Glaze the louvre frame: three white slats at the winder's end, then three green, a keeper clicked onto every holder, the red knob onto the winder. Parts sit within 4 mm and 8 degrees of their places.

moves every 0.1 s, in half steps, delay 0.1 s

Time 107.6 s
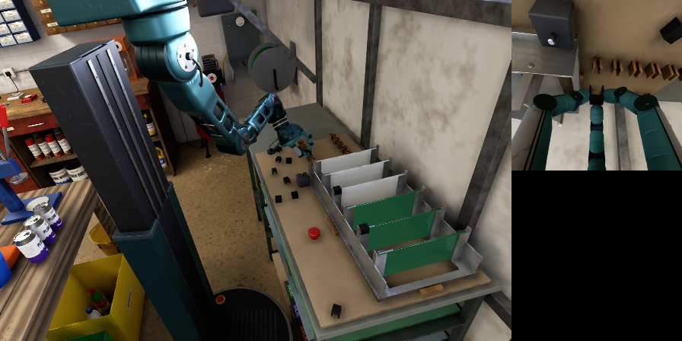C535 R531660502558580518510471595016t500482652i515509652m489506650e466612451

R582456439501502496500t500506498i493495497m503498498
R580462433i493495497
R579470425499504496500t500506497i493495496
R578478421i493495496
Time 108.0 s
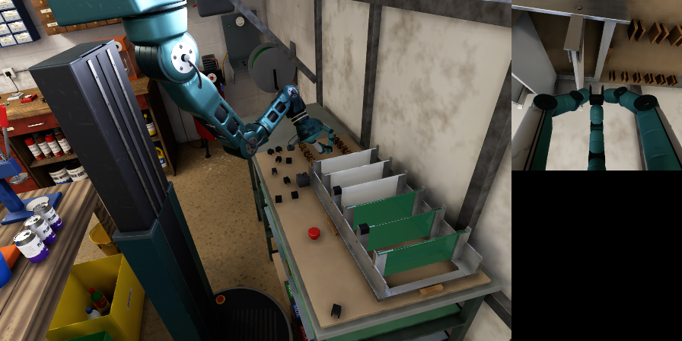C535 R548651488559579518511471595016t500481652i516509652m489506650e473612446

R575484420501504497500
R575488418501506497500
R574492416501506497500i493495497
R573496414501504497500i494495497
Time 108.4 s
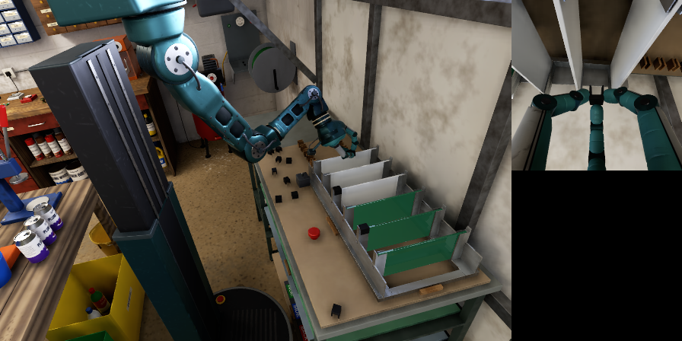C535 R565648471561578516513470594016t500481652i515509651m489506650e479612440

R573498414501504497500i494495497
R571498415501506497500i493494496m504498497
R571498415501506497500t500508497i491493496m505497497
R571500413501506497500t500507497i493494496m504498497
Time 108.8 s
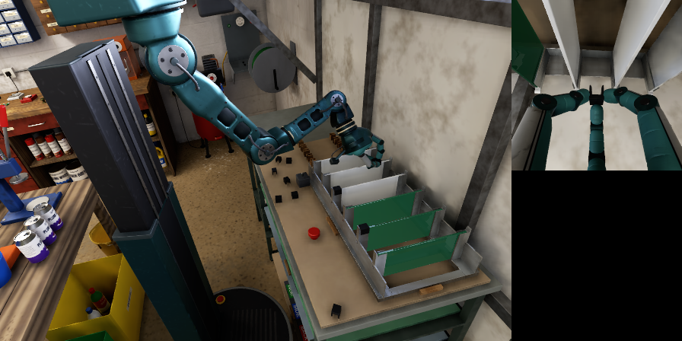C535 R580647452562577515516469594016t500481652i516509652m489506649e487610434

R573502412i493494496
R570506416501504497500i492493496m506497497
R562510425502506499500t500509496i490492495m507496496
R552512437i490492495m508496496
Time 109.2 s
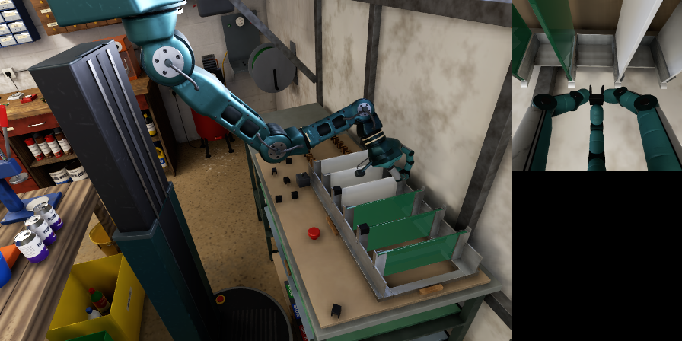C535 R595648434564576514519467593016t500482652i515509652m489506649e497606427

R534514458i490492494
R517516477499502498500i490492494
R507508491t500507497i492493496m505497497
R501502497t500506497i495494497m504498497
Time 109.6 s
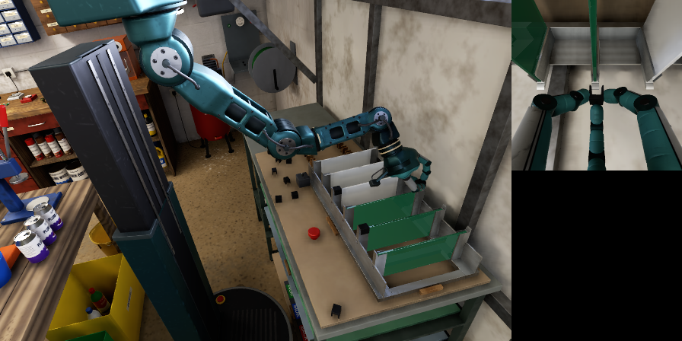C535 R602651426564576513520467592016t500482652i515509651m489506649e503601424

Ri495494497
Rt500506498i494494497
R500502500i494494497m504498498
R500506500498500505500i494494497
